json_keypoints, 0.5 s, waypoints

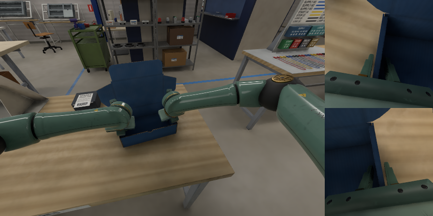R 585 -134 879, 49 -7 -87, 14 -98 16, 28. L 553 109 878, 46 17 -87, 9 -99 -14, 28. Base. Head -11 42. Camera 155 -15 1346, 73 -14 -67, -18 -98 0
{"right": {"points": [525.9, -125.5, 983.0, 581.9, -110.5, 875.3, 588.7, -157.2, 882.9]}, "left": {"points": [498.0, 89.3, 983.2, 555.1, 85.8, 875.1, 550.9, 132.8, 881.9]}, "base": [0.0, 0.0, 0.000], "head": [-0.184, 0.738]}

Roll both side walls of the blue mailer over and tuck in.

{"right": {"points": [531.7, -127.1, 989.9, 592.3, -112.2, 884.6, 598.5, -159.0, 892.5]}, "left": {"points": [501.1, 89.3, 989.6, 562.6, 89.5, 883.8, 557.1, 136.3, 891.4]}, "base": [0.4, -0.1, 0.000], "head": [-0.182, 0.739]}
